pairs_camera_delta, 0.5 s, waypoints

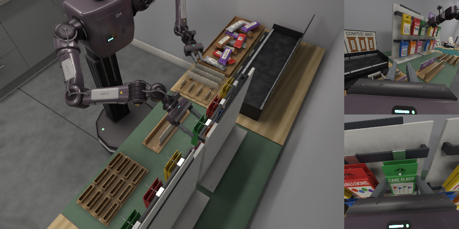R 98 49 981, 76 65 5, -55 68 -49, 76. L 156 -314 1431, 28 81 -52, -96 23 -16, 26. Base. Camera 1153, 0 -59 -81

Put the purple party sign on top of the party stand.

R: position x=-5 y=-4 z=-1 rotation rx=+0.0 ry=+0.1 rz=-0.1 grip=+14 | L: position x=+0 y=+0 z=+0 | base forward=+0 left=+0 turn_left=+0.0
